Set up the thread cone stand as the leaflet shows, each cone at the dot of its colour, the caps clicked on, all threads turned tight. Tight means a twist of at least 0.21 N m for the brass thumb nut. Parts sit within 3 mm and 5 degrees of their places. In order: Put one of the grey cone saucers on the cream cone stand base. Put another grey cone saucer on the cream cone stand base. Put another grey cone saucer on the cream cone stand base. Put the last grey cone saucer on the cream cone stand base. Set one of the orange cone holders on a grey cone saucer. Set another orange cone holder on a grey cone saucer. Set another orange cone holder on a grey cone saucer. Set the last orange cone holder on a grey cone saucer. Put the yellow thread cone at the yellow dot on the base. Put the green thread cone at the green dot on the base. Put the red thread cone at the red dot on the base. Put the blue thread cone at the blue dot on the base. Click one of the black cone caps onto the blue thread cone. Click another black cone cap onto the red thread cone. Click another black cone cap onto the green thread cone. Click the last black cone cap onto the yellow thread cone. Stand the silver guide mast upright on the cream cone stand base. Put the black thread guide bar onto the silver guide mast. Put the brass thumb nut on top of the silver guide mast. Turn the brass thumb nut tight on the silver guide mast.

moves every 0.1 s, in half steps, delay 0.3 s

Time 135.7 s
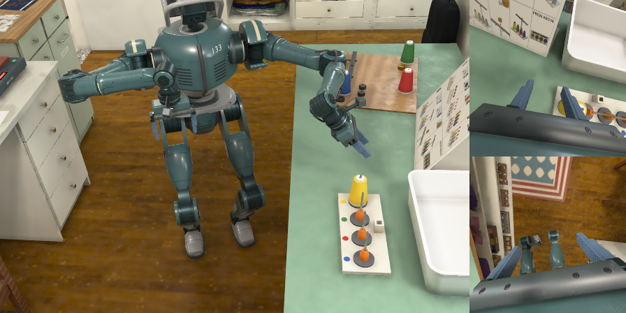C539 R433741579500600501403500475110e360698588 L584751567564576497496500400055e566719641

L544504606500494500500
L544502606502494501500
L546502608502494501500
L546504606502494501500
L545504604
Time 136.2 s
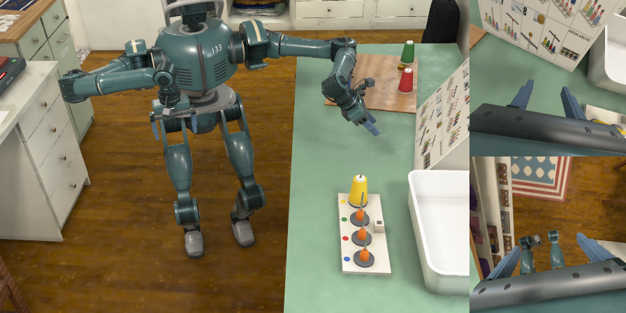C539 R433741579500600501403500475110e360698588 L596752595565576500500499400055e577720667

L545502604499496502500
L544502606499494502500
L544504606500494500500
L546504606500494500500e471496596
L546502606500494500500e466502592
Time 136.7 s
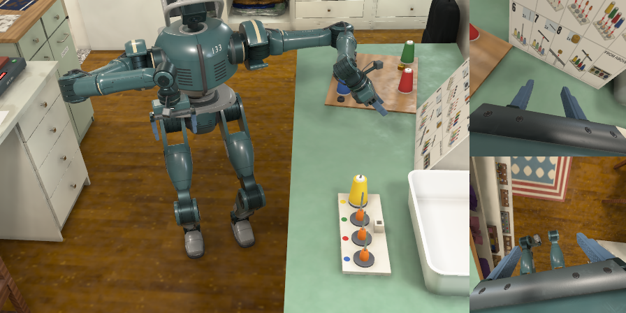C539 R433741579500600501403500475110e360698588 L608753623564576503504500400055e578719696

L544502606500494500500
L544502606
L544504606502496501500
L545502604500494500500
L546502606500494500500e453500559
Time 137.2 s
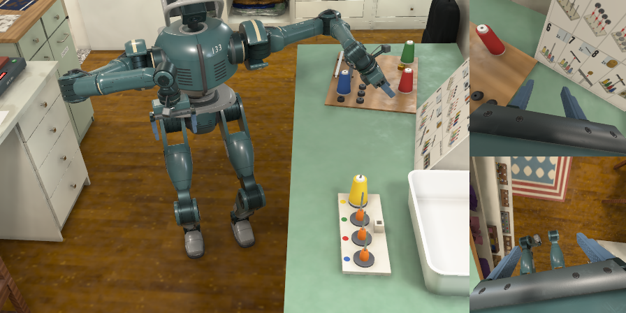C539 R433741579500600501403500475110e360698588 L620753651564576506509499400055e570718721

L546502606500494500500e456504550
L545502604e459506542
L546502606500496500500e460506539
L544502606500494500500e466504530
L545502604500494500500e472504524
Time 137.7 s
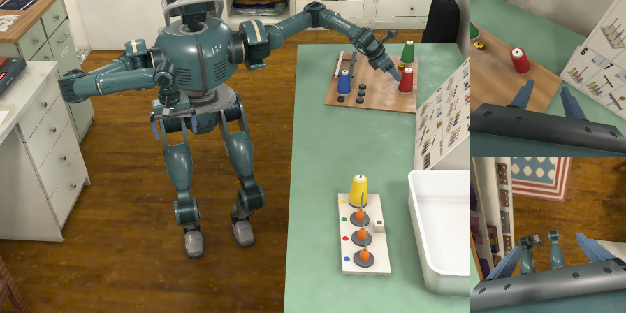C539 R433741579500600501403500475110e360698588 L632754680564576509514500401055e558718738

L547502605500494500500e477504517
L546502606e482506515
L544502606501496498500
L545502604501494498500
L545500604500494500500
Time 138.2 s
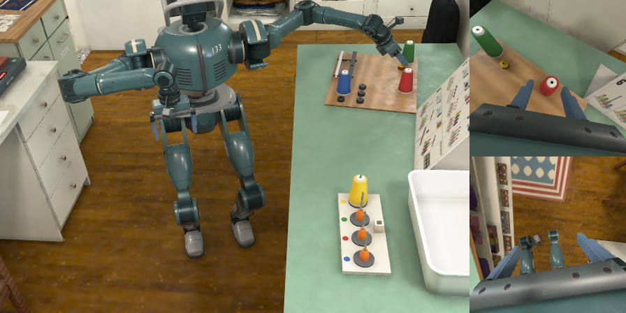C539 R433741579500600501403500475110e360698588 L644754708563577512518500402055e550719746

L546500606500494500500
L546500606501494498500e516510487
L547500605e527512478
L548500603501496498500e542508466
L540506587
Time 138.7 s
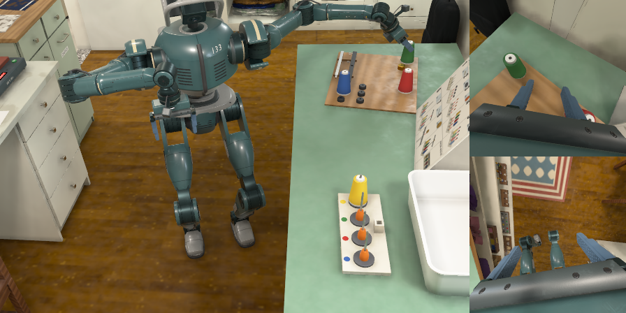C539 R433741579500600501403500475110e360698588 L655755736562577514523500403055e549719746

L527518559501496498500
L514518531
L507510511502498501500
L502502501
hold
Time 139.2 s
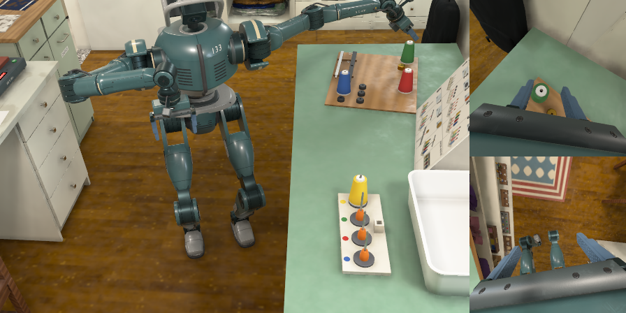C539 R433741579500600501403500475110e360698588 L665757760562576516526499403055e558722738

hold
L498516499500500500508
L494534498
L494546500
L496548501
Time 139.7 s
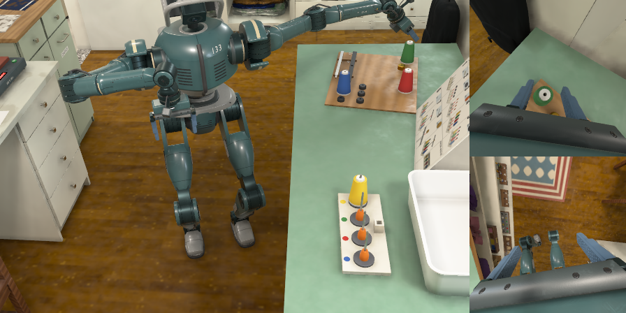C539 R433741579500600501403500475110e360698588 L666758761562577517527500404055e559722737

L498542499
L498534499
L498520499
hold
L500500500
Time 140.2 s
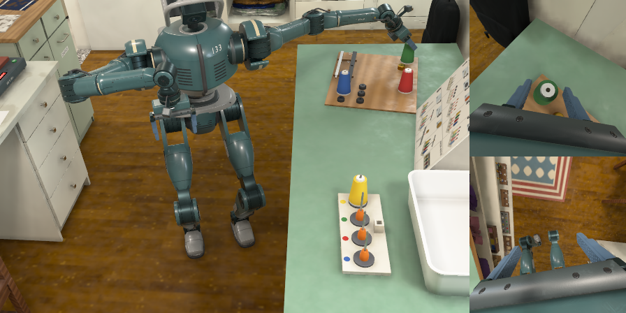C539 R433741579500600501403500475110e360698588 L665769761562576517527500404063e557727738

hold
L500500500500500500477
hold
L500500500
hold
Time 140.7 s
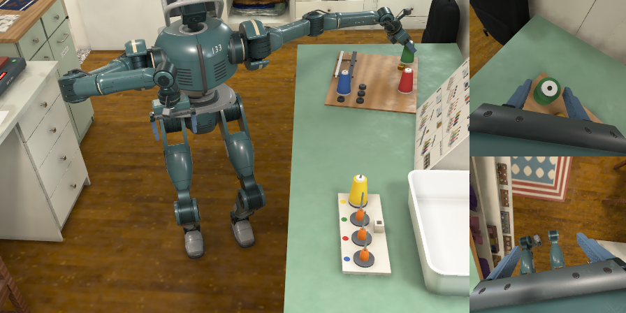C539 R433741579500600501403500475110e360698588 L665772761562577517527500404061e557728738

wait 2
L500496500
L500474500
L501448498
L495420492e495472509
L489404477500502500500e488462515
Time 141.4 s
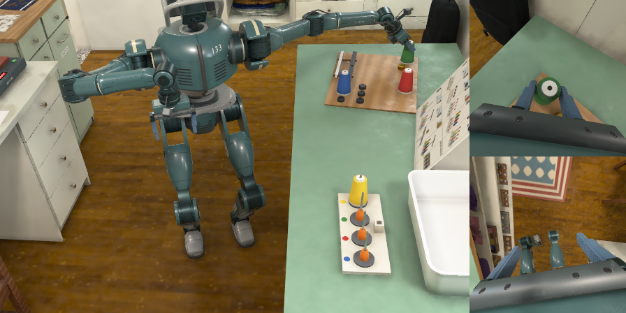C539 R433741579500600501403500475110e360698588 L665771761562577517527500404045e557728738

L477412451e476464525
L469434423500504500500
L460464405500506500500
L458484395
L454492392498506499500
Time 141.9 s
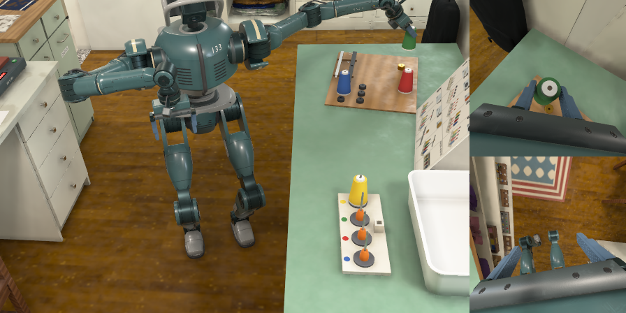C539 R433741579499600501403500475110e360698588 L662750754562577517526500403045e555720741

L454494392498506499500e488498510
L455492390499506502500
L457494391499506502500
L456494392
L454492392500506500500
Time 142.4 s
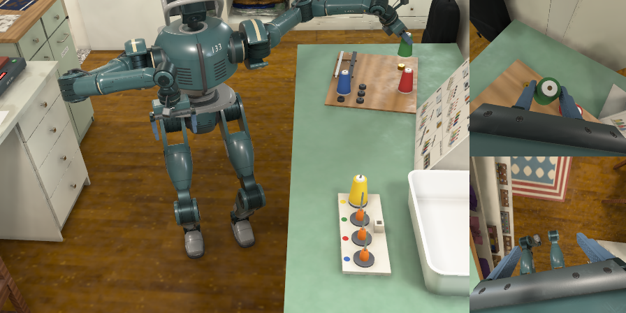C539 R433741579499600501403500475110e360697588 L651745726564576514521500402045e548716747

L456490392500506500500e525498479
L456490392499506502500
L456492392499506502500
L456490392500506500500
L456490392
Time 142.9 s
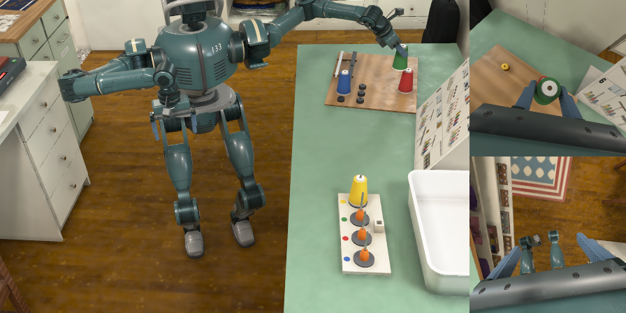C539 R433741579499600501403500475110e360697588 L639743698564576511516500401045e551714744

L458490395500504500500
L456490392500506500500e551510438
L458490393500506500500
L458490393498506499500
L458490393500506500500
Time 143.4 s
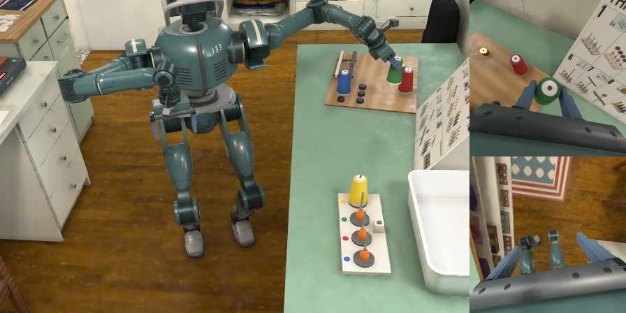C539 R433741579499600501403500475110e360698588 L628740669564576508512500401045e561712733

L456488392500506500500
L456490392500506500500
L456490392500506500500
L456490392500506500500
L456488392
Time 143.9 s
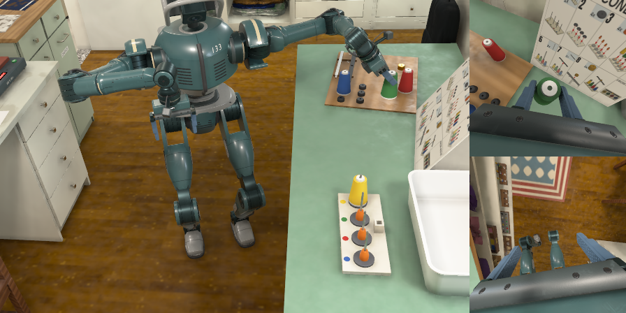C539 R433741579499600501403500475110e360698588 L617738641564577504507500400045e574715713

L456488392499504497500
L457488391499506497500
L456488392500506500500e491500392
Re502500501 L456488392500506500500e483488396
Re499500502 L456490392499506497500e476478404
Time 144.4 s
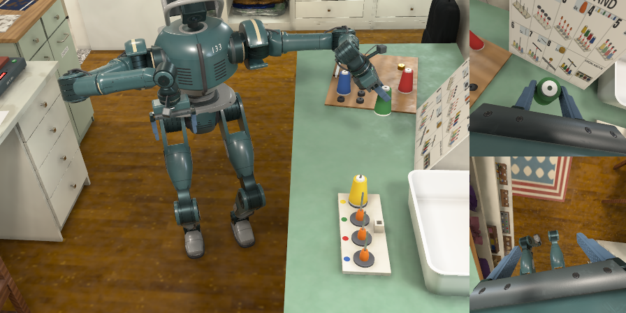C539 R433741579499600501403500475110e360698588 L605736612564576502502500400045e579720684

L456490392498506499500e469464410
L456488392500506500500e461454409
L458488393500506500500e454458415
L456490392498506499500e445468407
L456490392498506499500
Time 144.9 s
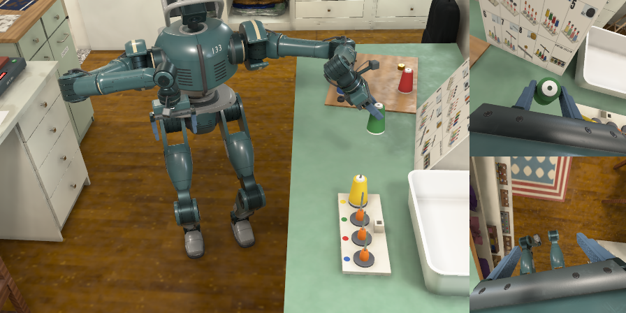C539 R433741579499600501403500475110e360698589 L594733584564577499497500400045e574716656

L459496398498506499500
L470516425498506499500
L485534460
L497528486500502500500
L501512498
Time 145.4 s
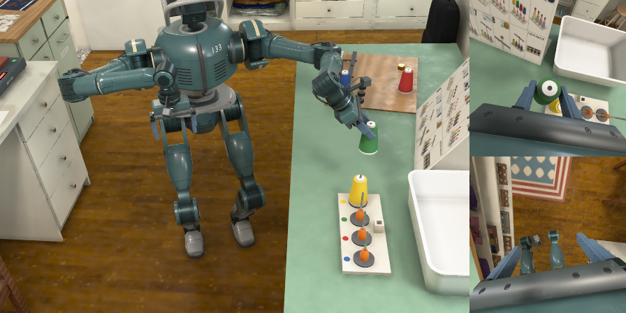C539 R433741579500600501403500475110e360697588 L583731557564577495493500400045e558708633

hold
hold
L500500500 B501499500
B509495500
B521488500
B535481500
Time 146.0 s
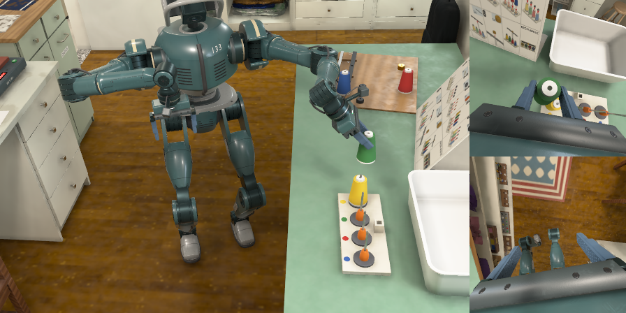C539 R433741579500600501403500475110e360697588 L582736554564576495492500400045e555710629

B545476500
B548474500
B543476500
B533481500
B520489500
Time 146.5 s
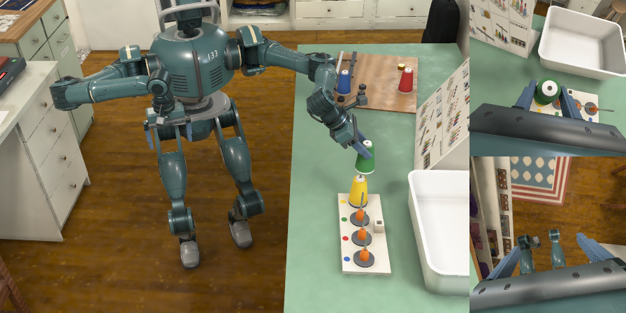C539 R429741565500600501403500475110e356697574 L578736539564577494491500400045e551710615

hold
hold
hold
hold
hold
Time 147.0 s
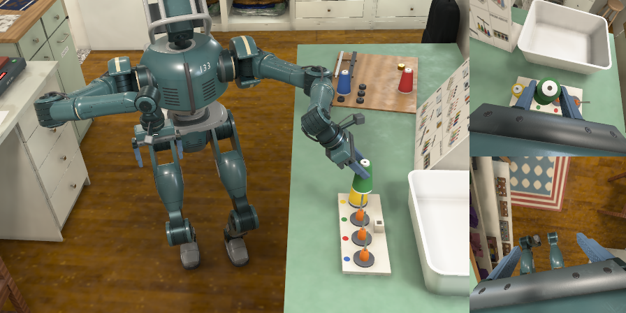C539 R425741548500600501403500475110e352697557 L574736522564576495492501400045e547710598

hold
hold
L500508500
L503518499
L504524499
L504524499
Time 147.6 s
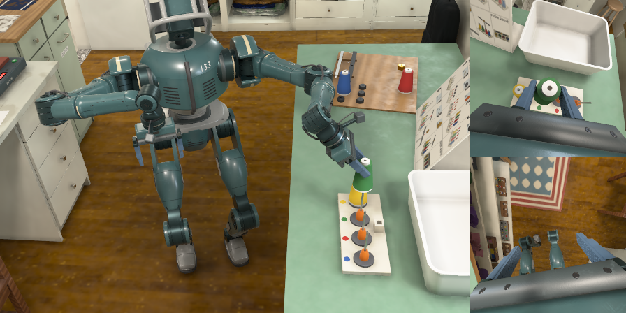C539 R425741549500600501403500475110e352697558 L574736523564576495492500400045e547710598

L502536501
L500552500
L498572499
L498582499
L500576500
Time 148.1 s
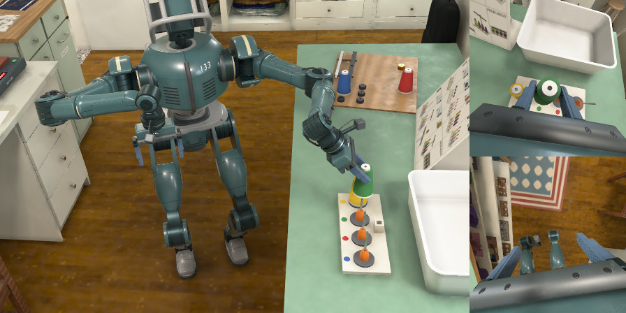C539 R425741549500600501403500475110e352697558 L575742523564576495492500400045e548713599

L499562502
L499546502
L500536500
L500530500
L498526499
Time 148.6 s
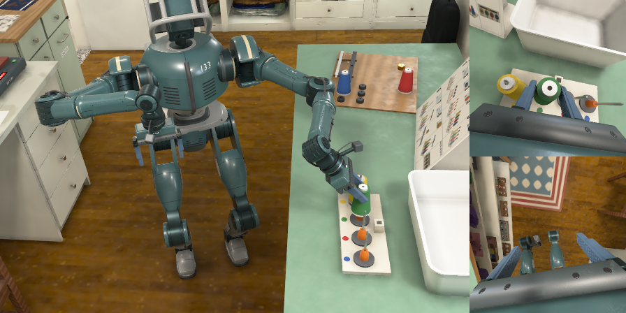C539 R425741548500600501403500475110e352697558 L575761523564576495492500400045e549722600

L498516499
hold
hold
L500500500500500500500
hold
